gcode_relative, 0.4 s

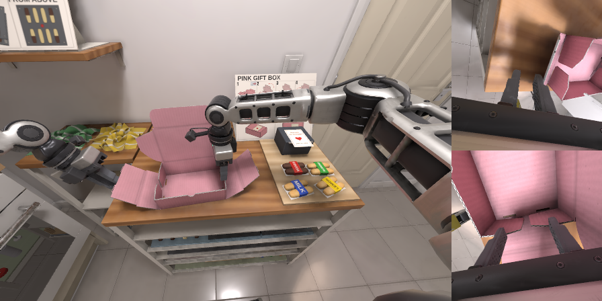R 456 -58 80, -1 0 -100, 100 3 -1, 68. L 453 276 81, 0 -43 -90, 0 -90 43, 22. Base. Head -10 42. Camera 121 -14 464, 73 -13 -67, -17 -98 0

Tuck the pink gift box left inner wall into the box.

T1 G91 G1 X0.0 Y0.0 Z0.0 A0.0 B0.0 C0.0 S67.9
T2 G91 G1 X1.0 Y-59.2 Z-1.4 A-12.2 B-0.1 C-0.1 S65.3
